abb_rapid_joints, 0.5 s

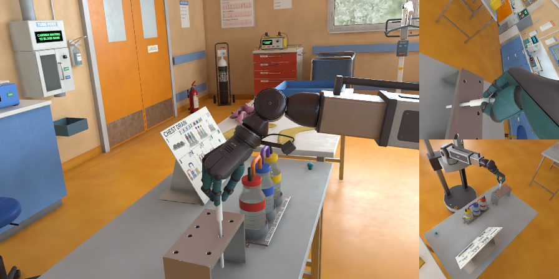R joints -23 97 98 20 -61 -59, 656 319 1005, 29 -9 -95, 31 95 0, 6, tips 16 39 122, 22 61 122, 4 60 123, -8 32 79, -18 32 70. Torso joints 627. Base. Camera 228 927 1374, 57 -77 -30, -82 -58 -6
MoveAbsJ [-23.1,97.3,98.4,19.6,-61.2,-58.7], vmax, fine, tool0;
g_MoveTo 6.2;
Set_thumb [16.1,39.4,122.0];
Set_index [21.9,61.4,122.3];
Set_middle [4.2,59.7,122.8];
Set_ring [-8.4,31.8,78.6];
Set_little [-17.9,32.4,70.3];
Set_torso [627.2];
Set_base [0.0,0.0,0.0];

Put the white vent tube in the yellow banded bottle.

MoveAbsJ [-22.8,105.9,115.4,18.5,-69.4,-55.4], vmax, fine, tool0;
g_MoveTo 0.0;
Set_thumb [14.7,46.4,119.2];
Set_index [21.7,59.8,121.7];
Set_middle [4.5,55.7,121.2];
Set_ring [-8.3,31.6,78.2];
Set_little [-18.3,32.0,70.2];
